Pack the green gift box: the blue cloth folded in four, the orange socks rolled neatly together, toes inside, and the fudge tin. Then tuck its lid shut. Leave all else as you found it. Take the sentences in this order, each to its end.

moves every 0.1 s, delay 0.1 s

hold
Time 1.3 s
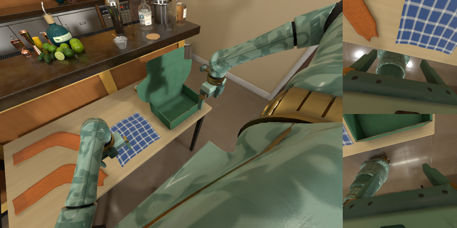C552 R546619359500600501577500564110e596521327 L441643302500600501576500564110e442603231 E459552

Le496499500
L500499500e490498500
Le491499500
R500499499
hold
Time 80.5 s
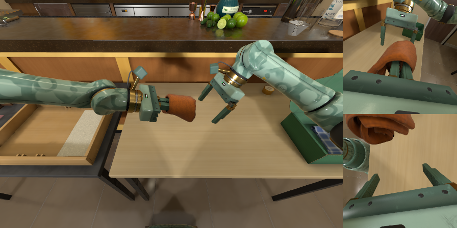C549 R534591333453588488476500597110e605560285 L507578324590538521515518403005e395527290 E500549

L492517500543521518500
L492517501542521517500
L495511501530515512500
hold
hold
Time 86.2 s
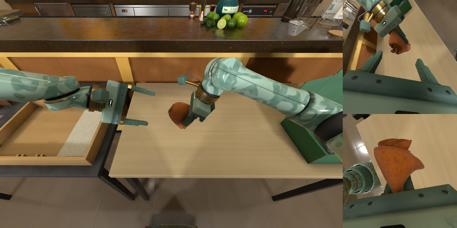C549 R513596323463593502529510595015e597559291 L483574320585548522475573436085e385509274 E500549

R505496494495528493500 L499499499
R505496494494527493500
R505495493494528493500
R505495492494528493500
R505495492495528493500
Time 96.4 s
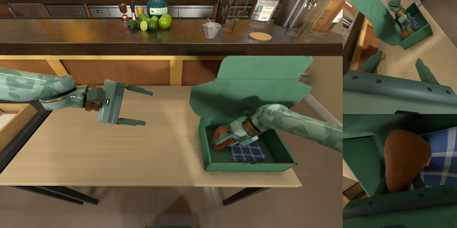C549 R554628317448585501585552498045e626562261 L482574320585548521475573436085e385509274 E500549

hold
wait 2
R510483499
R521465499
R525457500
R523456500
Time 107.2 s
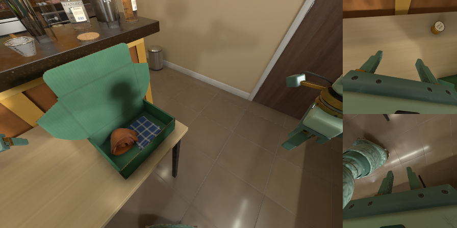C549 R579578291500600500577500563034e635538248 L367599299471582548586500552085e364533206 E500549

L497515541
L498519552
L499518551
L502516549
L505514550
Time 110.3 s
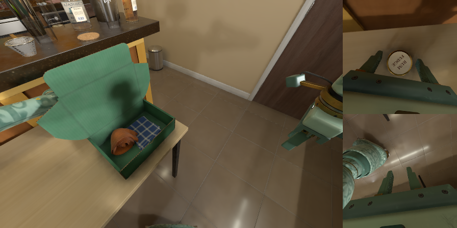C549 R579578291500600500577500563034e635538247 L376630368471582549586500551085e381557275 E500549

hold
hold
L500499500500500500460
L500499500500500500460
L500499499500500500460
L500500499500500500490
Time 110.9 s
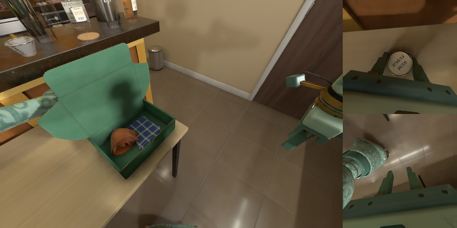C549 R579578291500600500577500563034e635538247 L377630367471582549586500551056e381557275 E500549

L500499500500500500490
L500499500500500500490
hold
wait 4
L500478492e489486491
L499459483e479476480
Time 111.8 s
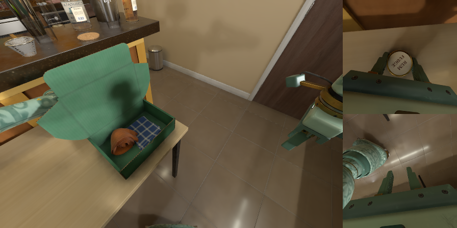C549 R579578291500600500577500563034e635537247 L377623365471582549586500551056e379554273 E500549

L494456469
L490467460500501500500
L486477453500505500500
L486485449499510500500
L488490448499513500500
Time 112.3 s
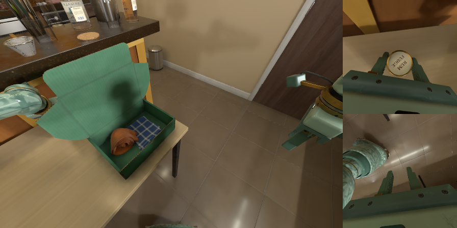C549 R579577291500600500577500563034e635537247 L371610343476582551590500543056e365545251 E500549

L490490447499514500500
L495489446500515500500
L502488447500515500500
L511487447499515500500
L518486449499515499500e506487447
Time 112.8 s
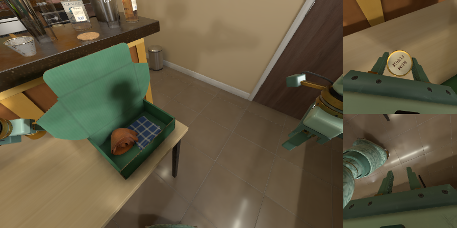C549 R579577291500600500577500563034e635537248 L372604315490582556598500517056e361536221 E500549

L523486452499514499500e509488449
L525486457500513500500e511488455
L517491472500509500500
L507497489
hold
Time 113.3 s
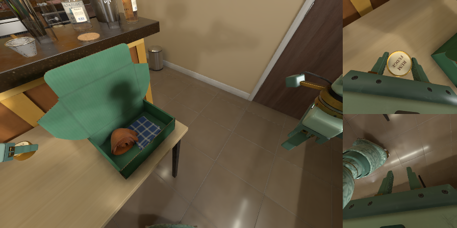C548 R579578292500600500577500563034e635538248 L380600301499582557600500502046e365532203 E500549

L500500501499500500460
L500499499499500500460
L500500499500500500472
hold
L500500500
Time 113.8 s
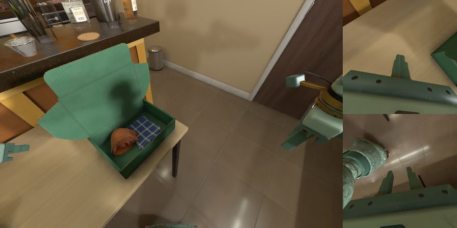C549 R579578291500600500577500563034e635538248 L380600301499582557600500502000e365532203 E500549

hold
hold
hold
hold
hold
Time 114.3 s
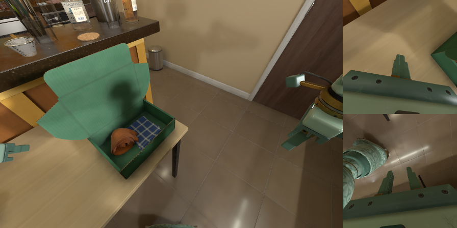C549 R579578291500600500577500563034e635538248 L380600301499582557600500502000e365532203 E500549

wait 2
L500500500500500500540
L500500500500500500540
L500500499500500500540
L500500499500500500540
L500499500500500500540
L500499500500500500540
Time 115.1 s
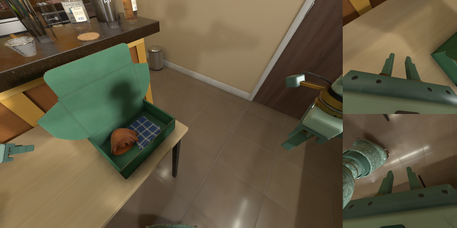C549 R579578291500600500577500563034e635538248 L380600301499582557600500502055e365532203 E500549

L500500500500500500540
L500500499500500500517
hold
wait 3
E507500
E526500
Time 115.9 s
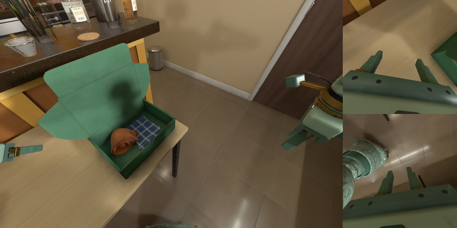C549 R579578291500600500577500563034e635538248 L380600300499582557600500502085e365532203 E500549

E555500
E587500
E617500
E641500
E654500
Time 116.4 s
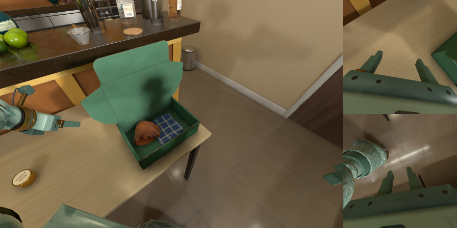C549 R597578257500600500596500529034e632538195 L416600340520582553593500464085e365532256 E522549

E658500
E651500
E636500
E611500
E579500
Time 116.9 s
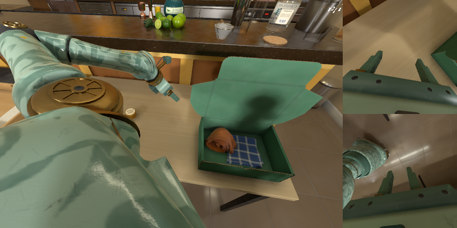C549 R588578178500600500588500452034e568538110 L522600366552582522539500408085e426532344 E568549

hold
hold
hold
hold
hold
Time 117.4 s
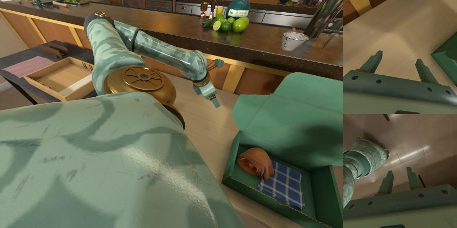C549 R575578161500600500576500435034e542538098 L550600359556582511519500402085e451532357 E580549

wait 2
B500499501
B501496507
B502490517
B503484527
B504478537
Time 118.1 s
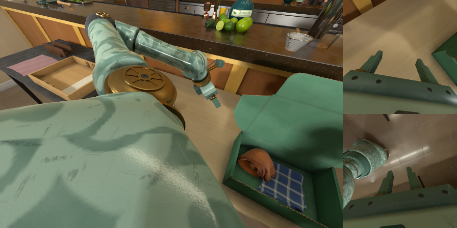C549 R575578161500600500576500435034e542538098 L550601359556582511519500402085e452531357 E580549

B505472546
B507466556
B508462563
B509459569
B510456574
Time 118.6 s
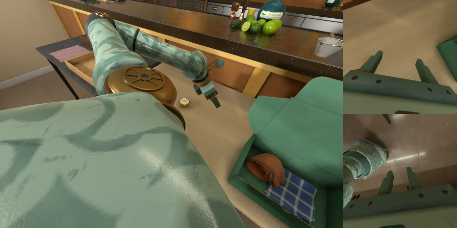C548 R575578161500600500576500435034e546538098 L550600359556582511519500402085e449532354 E580549

B511453579
B511452579
B511451580
B511452580
B511454578
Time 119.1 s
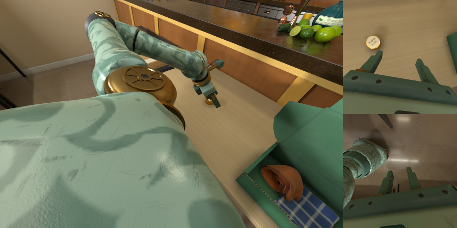C549 R576578161500600500576500435034e547538098 L550600359556582511519500402085e448532354 E580549

B510455574
B509458569
B508462563
L500500501 B507466557
B506472547
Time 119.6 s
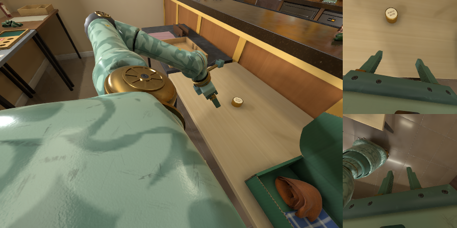C548 R575578161500600500576500435034e542538099 L550600359556582511519500402085e451532357 E580549

B504477538
B503483529
B502489518
B501495507
hold
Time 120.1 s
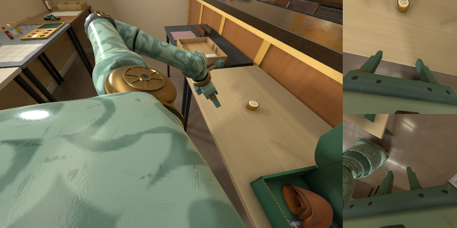C549 R575578161500600500576500435034e542538098 L550600359556582511519500402085e451532357 E580549

hold
E499500
E486500
E461500
E429500
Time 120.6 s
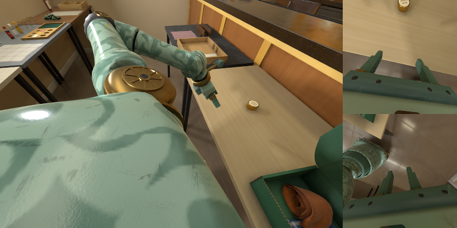C549 R577578163500600500577500437034e545538099 L547600360555582512522500402085e448532356 E578549

E397500
E370500
E351500
E343500
E344500
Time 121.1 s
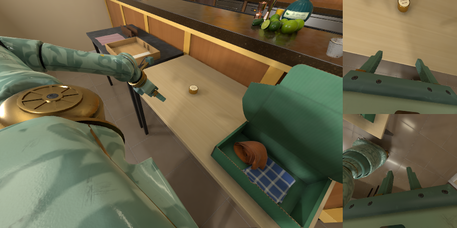C549 R601578219500600500600500492034e611538149 L463600363538582542574500432085e385532303 E544549

E355500
E376500
E405500
E439500
hold
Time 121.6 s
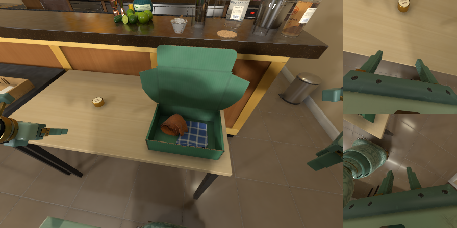C549 R582578288500600500580500560034e636538242 L383600306501582557600500497085e364532209 E502549

hold
hold
hold
hold
hold
L498504521499500500500
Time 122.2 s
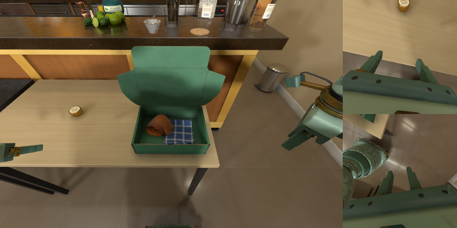C549 R579578291500600500577500563034e635538247 L380600301499582557600500502085e365532203 E500549

L496509542498500500500
L495512552
L494510552498500500500
L495509551498500500500
L495510552498500500500
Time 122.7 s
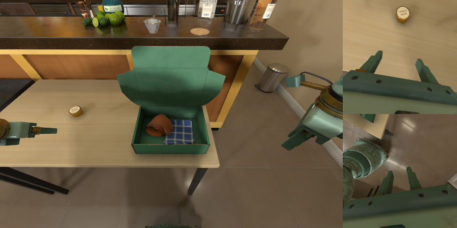C549 R579578291500600500577500563034e635538248 L377606329499585553600500501085e361538230 E500549

L495511552498499500500
L495511552498499500500
L495510551498500500500e514511550
L494510550e518509551
L494510551499500500500
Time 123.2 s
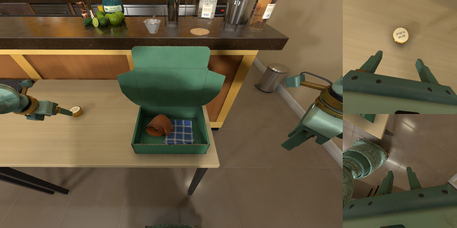C549 R579578291500600500577500563034e635538247 L375612354500587549600499501085e368546257 E500549

L495510547498499500500
L497506531
hold
L499499500501500501500
L499499499
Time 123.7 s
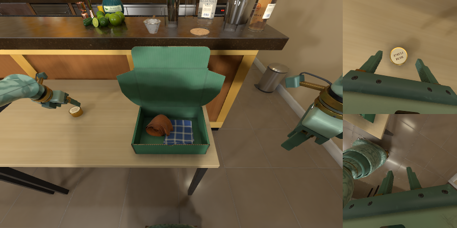C549 R579578291500600500577500563034e635538248 L374615367500588548600499502085e375549270 E500549

L500502501
L500513508
L499525513
L499528512
L500524509
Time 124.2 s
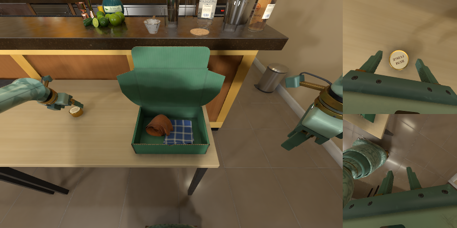C549 R579578291500600500577500563034e635538247 L373623371500588548600500502085e381554276 E500549

L500519505
L500516502
L500510501500500500500
hold
hold
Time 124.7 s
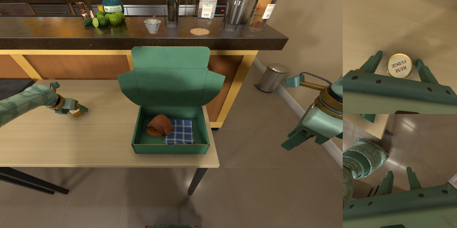C549 R579578291500600500577500563034e635538247 L373630373500588548600500502085e385559279 E500549

hold
hold
hold
L499499499
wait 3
L500499499500500500460
L500499499500500500460
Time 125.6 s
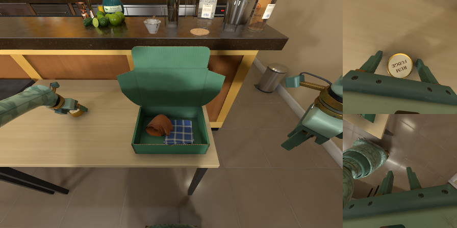C549 R579578291500600500577500563034e635538247 L373630373499588548600500502070e385559279 E500549

L500499499500500500460
L500500500500500500490
L500500500500500500490
L500500500500500500490
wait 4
L503478493
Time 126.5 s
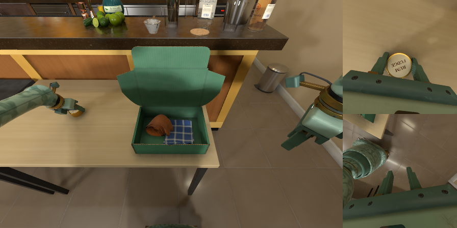C549 R579578291500600500577500563034e635538248 L373630373500588548600500502056e385559279 E500549

L507458485
L516453479500501500500
L527460476500501500500e478475475
L536470476500501500500
L541479475
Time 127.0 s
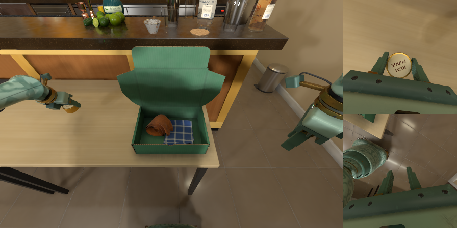C549 R579578291500600500577500563034e635538248 L382612363499587548600500501056e372546266 E500549

L544484475
L546486475500501500500
L546487475
L547487474500501499500
L547487475500501499500
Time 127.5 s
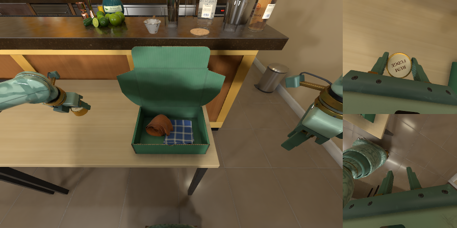C549 R579578291500600500577500563034e635538247 L407604348500588548600500500056e369544261 E500549

L548487475
L548487475e505495511
L548488476e508494516
L549489478500501500500e512495522
L551491481
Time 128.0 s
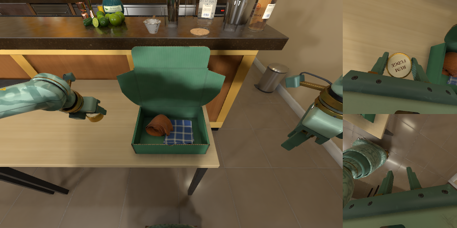C549 R579578291500600500577500563034e635538248 L432597335501588548600500499056e373542268 E500549

L553493486
L553495491500500499500
L555497494
L555498498
L554499500
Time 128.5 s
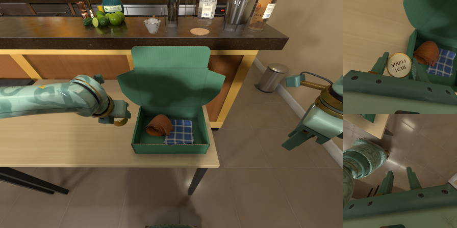C549 R579578291500600500577500563034e635538247 L458595330501588548600500499056e390541288 E500549

L554500500
L554500499
L554499500500501499500
L554499500
L554499500
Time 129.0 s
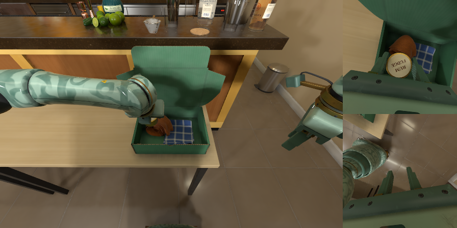C549 R579578291500600500577500563034e635538247 L486596331500588548600500499056e418539302 E500549

L553503500
L551510501500500499500
L543523502
L532535503
L519544504
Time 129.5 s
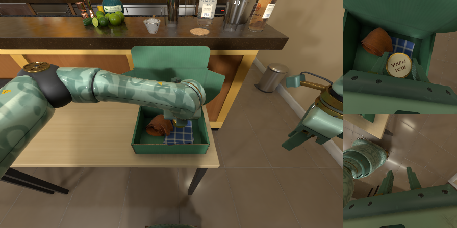C549 R579578291500600500577500563034e635538247 L512603331500588548600500499056e442546304 E500549

L508546504
L501540503
L499531502
L499524502
L499519502500500500512
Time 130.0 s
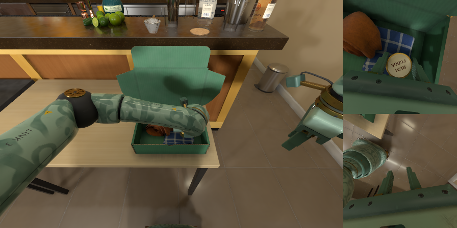C549 R579578291500600500577500563034e635538247 L516623333501588548600500498056e446558302 E500549

L498511501
hold
hold
hold
hold
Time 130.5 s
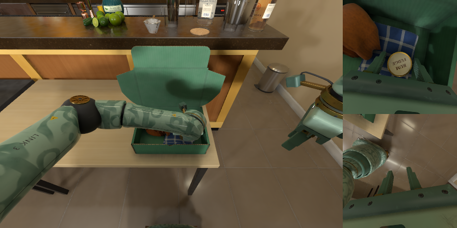C549 R579578291500600500577500563034e635538247 L516627334501588548600500499068e446560301 E500549

hold
R496492510502496504500 L500478500e498484504
R493484521504493509500 L500456500
R491481526505491511500 L500447500
R491482526505491511500 L499447500
R491481526506491511500 L497446500
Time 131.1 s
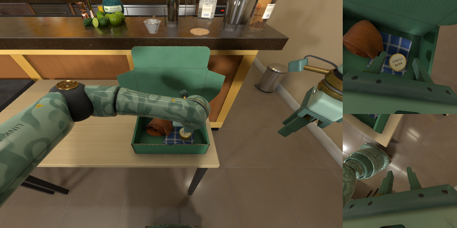C549 R576570303483598506567507574034e634538250 L515604334501588548600500498068e444548304 E500549

R491481525506491511500 L493448499
R491481524505492510500 L481454498500501500500
R491480525505491511500 L469460498501504500500
R490480526506491511500 L459471498502512498500
R490481525506492510500 L455481498504520497497
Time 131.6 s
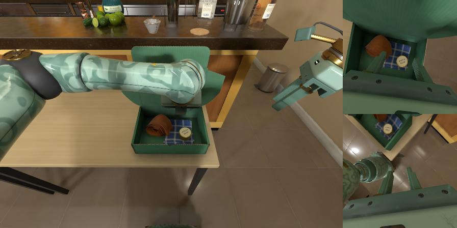C549 R572561315465593511554511584034e632538257 L504585333507587549599498490068e428535304 E500549

R490481525506492510500 L452486497505525496500
R491480525505491511500 L451488496505526495496
R490481524505491511500 L451489495505526495500
R488482524506492511500 L451489495505526496495
R486484524506492511500 L452490495505526496500
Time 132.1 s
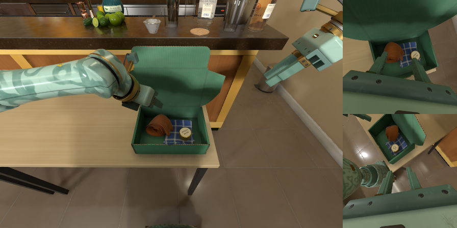C549 R567551329446583512537511592034e627540266 L479579331537581546584493446056e390543287 E500549

R485485525505491511500 L451490494504526496496
R483487525505491510500 L451490493504526496500
R480489524506492511500 L452489494504526495496
R479491522506492511500 L453489499505526495500
R478493522505492511500 L455488507505526495496
